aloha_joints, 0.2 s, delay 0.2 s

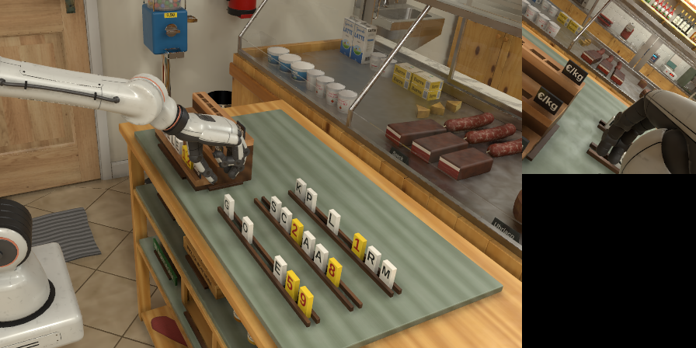R joints 9 -24 128 9 32 -30, 543 -17 129, 22 1 -97, 97 3 22, 24, tips 21 44 177, 33 89 178, 9 89 178, -14 57 94, -30 56 85. Torso joints 345. Base. Camera 86 -1033 784, 42 75 -51, 89 -45 6
[0.149, -0.416, 2.230, 0.159, 0.561, -0.530, 0.17, 0.021, 0.044, 0.177, 0.033, 0.089, 0.178, 0.009, 0.089, 0.178, -0.014, 0.057, 0.094, -0.030, 0.056, 0.085, 0.345, 0.000, 0.000, 0.000]

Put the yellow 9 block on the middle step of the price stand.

[0.457, -0.315, 2.158, 0.507, 0.685, -1.099, 0.18, 0.021, 0.045, 0.177, 0.033, 0.088, 0.178, 0.009, 0.090, 0.178, -0.014, 0.057, 0.093, -0.030, 0.056, 0.084, 0.345, 0.000, 0.000, 0.000]
